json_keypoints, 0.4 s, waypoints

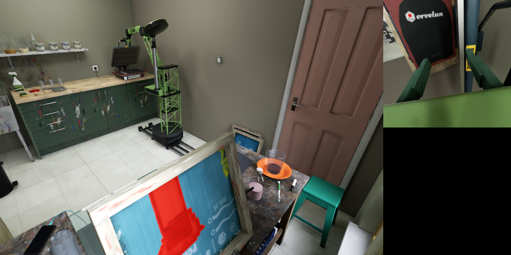R 968 -85 1441, 49 -4 -87, 87 4 49, 72. Base. Camera -2151 1898 1736, 58 -67 -46, -76 -65 0
{"arm": {"points": [909.2, -79.6, 1545.7, 928.2, -86.7, 1418.7, 1008.6, -83.1, 1464.1]}, "base": [0.0, 0.0, 0.000]}

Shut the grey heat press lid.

{"arm": {"points": [954.4, -83.5, 1625.9, 975.6, -85.9, 1499.1, 1054.8, -92.7, 1546.2]}, "base": [-0.2, 0.0, 0.000]}
